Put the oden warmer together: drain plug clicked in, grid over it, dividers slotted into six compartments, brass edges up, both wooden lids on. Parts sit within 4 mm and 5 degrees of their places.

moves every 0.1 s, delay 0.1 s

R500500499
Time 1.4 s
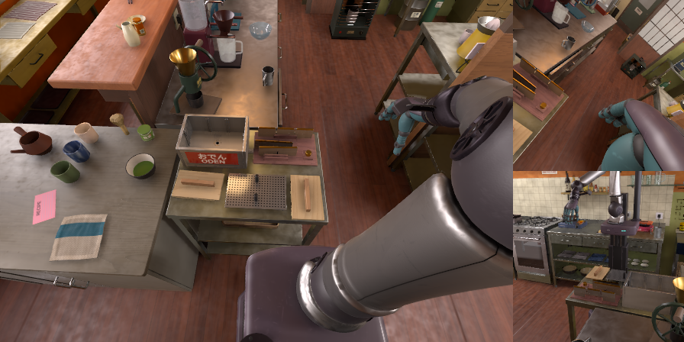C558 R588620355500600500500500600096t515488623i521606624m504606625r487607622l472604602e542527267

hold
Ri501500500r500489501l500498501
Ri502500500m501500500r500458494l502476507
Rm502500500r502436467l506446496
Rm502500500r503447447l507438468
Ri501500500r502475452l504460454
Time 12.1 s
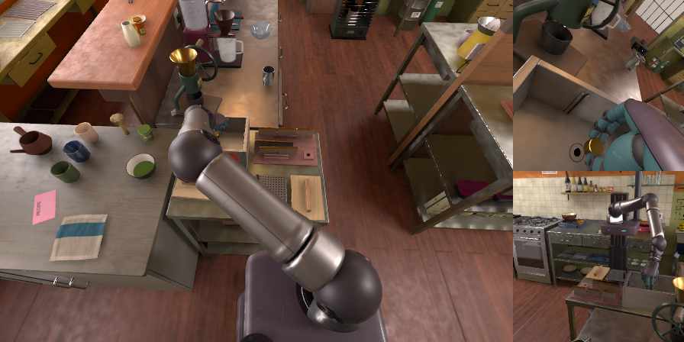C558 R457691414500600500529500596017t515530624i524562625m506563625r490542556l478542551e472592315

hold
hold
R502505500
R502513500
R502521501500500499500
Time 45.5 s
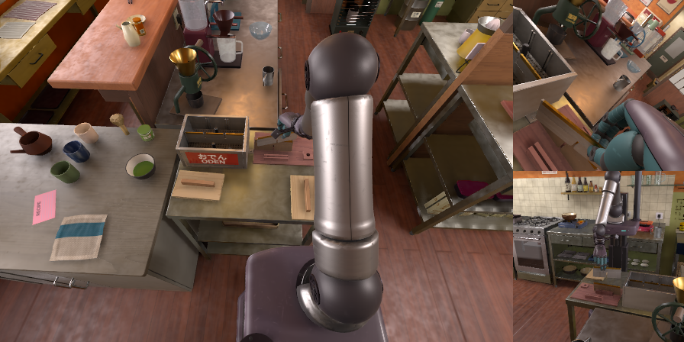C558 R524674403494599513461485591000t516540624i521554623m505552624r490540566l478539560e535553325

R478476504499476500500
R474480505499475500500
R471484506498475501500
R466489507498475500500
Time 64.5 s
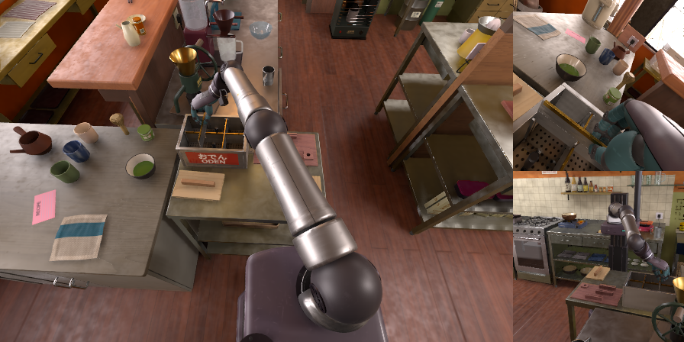C558 R447675416493600493400492494000t516543623i521556623m503555624r490540566l478539560e506607343

R501516498
R502520498
R502521498
R502521498
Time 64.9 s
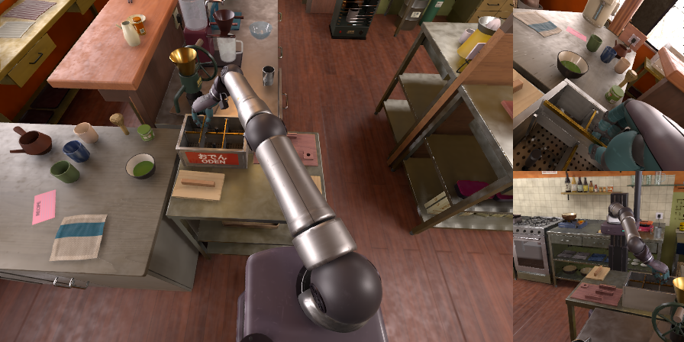C558 R447681416493600493400492494000t516543623i521556623m503555624r490540566l478539560e506612344

R501517498
R501513498
R501507498
hold
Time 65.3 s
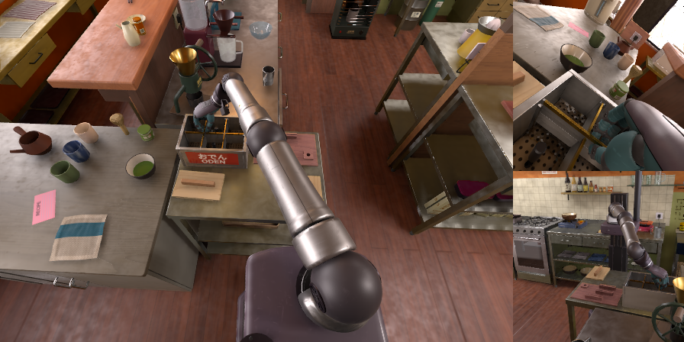C558 R447687416493600493400492494000t516543623i521556623m503555624r490540566l478539560e506617344

hold
hold
Rt499502500i500496499m500499500
Rt501500500i500499500m500499500
Rt500498500i500502500m500502500
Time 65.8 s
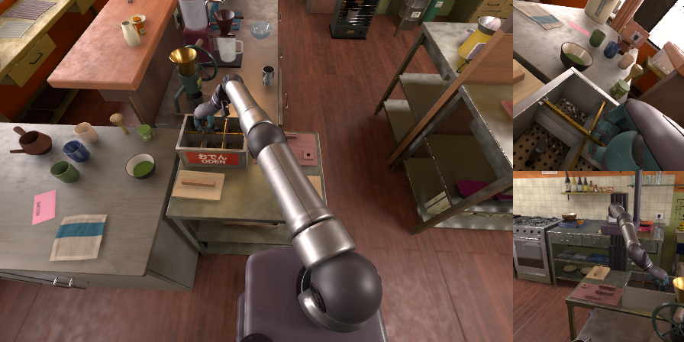C558 R447688416493600493400492494000t516542624i521556623m503555624r490540566l478539560e507618344

R502498498t500497499i500505500m499505500
R502493498t499491499i500509501m500508500
R502485497500499500500t499490500i501510502m502507501
R501476495500496500500i502505502
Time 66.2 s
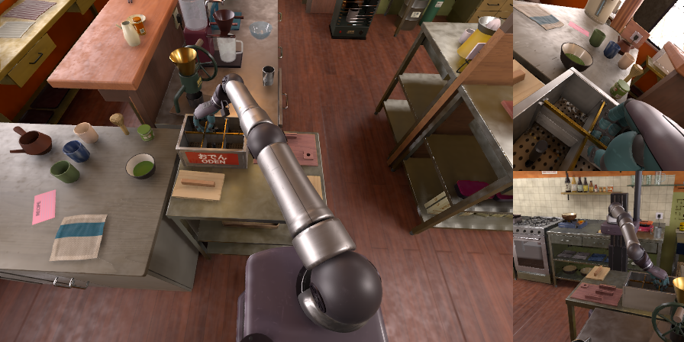C558 R447687416493600493400492494007t516538623i522561623m503559624r490540566l478539560e507618344

R500470492501491500500t500496501i502499502m502502501
R500471483501485500500i501497501m501501500
R499475475502480500500m501501500
R499483471501478500500
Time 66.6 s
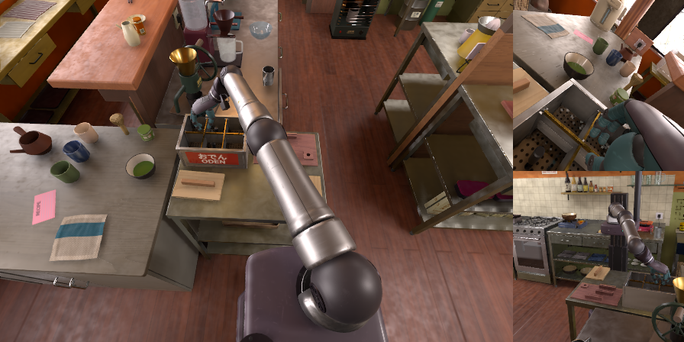C558 R447678414494600493402493483019t515530624i523564626m505564625r490540566l478539560e505611343

R498489473502477500500
R499494475501477500500
R499496475502477500500
R499497473501477500500
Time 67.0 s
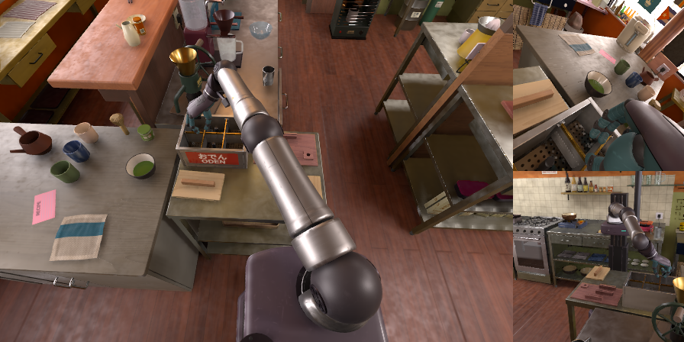C558 R446675406495600494408493460019t515530624i523564626m506564625r490540566l478539560e503610343

R498496471502477500500
R498497469501477500500e489489493
R499498467502477500500e486479492
R498499465501477500500e485479489
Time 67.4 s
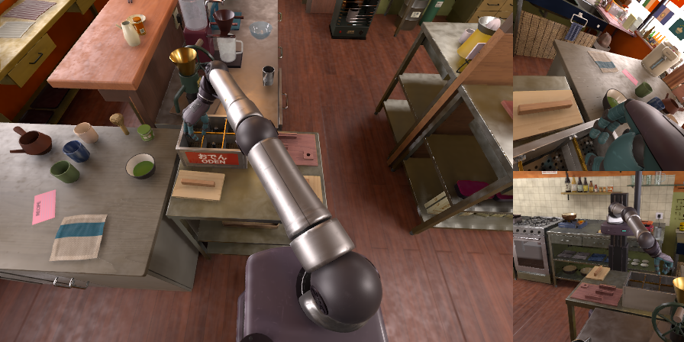C558 R445674398497600495422495437019t515530624i523564626m506564625r490540566l478539560e500609341

R498499464502477500500e482477488
R497498464501477499500
R498499465502477499500
R498500465502477499500
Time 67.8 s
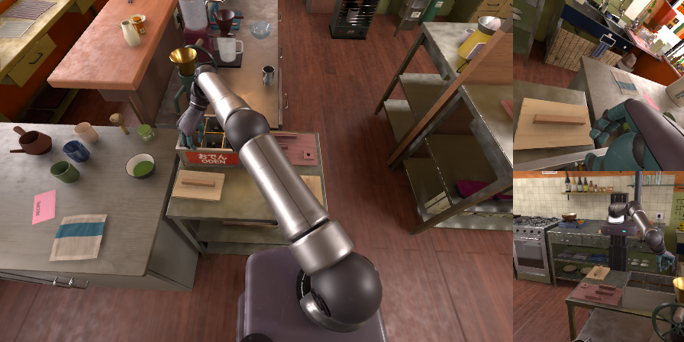C558 R444674387498600496442496419019t515530624i523564626m506564625r490540566l478539560e494600337

R498501466502477500500
R498503468501477500500
R498506471501478500500
R499511473501479500500
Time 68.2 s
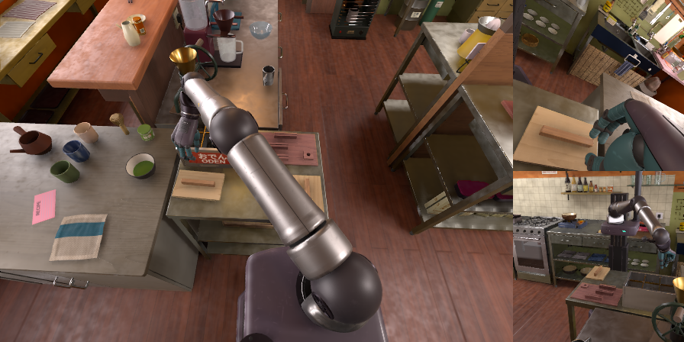C558 R443675375500600498469498405019t515530624i523564626m506564625r490540566l478539560e487593330

R499517475502481500500
R499529478501486500500
R499538482
R500538488
